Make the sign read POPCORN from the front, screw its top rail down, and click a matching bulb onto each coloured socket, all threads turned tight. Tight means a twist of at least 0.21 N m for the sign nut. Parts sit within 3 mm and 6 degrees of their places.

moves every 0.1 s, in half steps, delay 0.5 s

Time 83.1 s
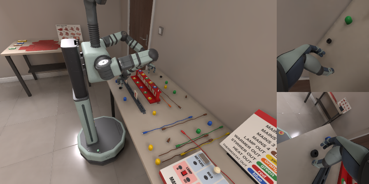C537 R469670496501600499444501583052t513507605i520572605m505571605r492534555e525574445 L547666564500600499408500460053t513494605i520429606m506428605r491466556e468575565

R497524499501500502500t500504500i500495500m500494500 L529488512
R499518498t500504500i500495500m500494500 L534498514
R499510498t500504500i500494500m500494500 L533510512
Rt500504500i500494500m500494500 L528518510
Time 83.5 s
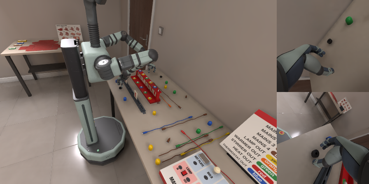C537 R468672496501600499444501583044t513510605i520568605m506567606r492534555e525576447 L548664565500600499408500460053t513494605i520429606m506428605r491466556e468574564

Rt500504500i500494500m500494500 L518524508
Rt500505500i500494500m500494500 L510526504
Rt500505500i500494500m500494500 L503524501
Rt499500500i500494500m500498500 L500520500
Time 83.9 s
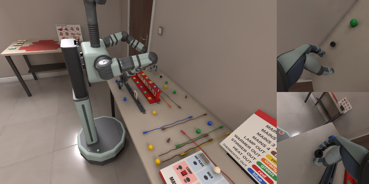C537 R468677496500600499444501583034t513515605i520562606m506560606r492534555e526581447 L555663568500600499408500460053t513494605i520429606m506428605r491466556e472578561

Rt500502500i500498500m500497499 L500510500
R499496498t500510498i499497499m499495498r500500499
R503480497t501517496i499495498m499493497r500500497e505488485
R512462493t502521494i498492497m499491496
